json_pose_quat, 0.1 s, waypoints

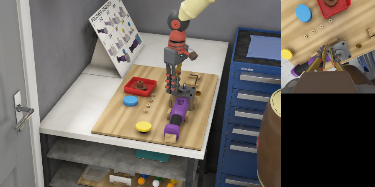R 543 -60 95, 0 0 -100, -51 -86 0, 14. Base. Camera 385 1549 943, 15 -87 -48, -98 -19 2
{"arm": {"position": [0.543, -0.060, 0.095], "rotation": [0.001, 0.965, -0.263, 0.000], "gripper": 0.014}, "base": [0.000, 0.000, 0.000]}

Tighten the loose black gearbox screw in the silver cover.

{"arm": {"position": [0.544, -0.055, 0.095], "rotation": [0.001, 0.995, 0.100, 0.000]}}
